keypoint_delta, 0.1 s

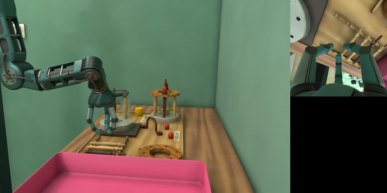R -145 317 920, 7 100 2, -12 2 -99, 31, tips 0 -24 153, 20 12 152, -20 12 153. Base. Camera 387, 0 21 98, 100 -1 0

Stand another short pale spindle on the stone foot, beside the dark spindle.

R525507466487501501484499492t500500500i500501501m500500501 B500500500
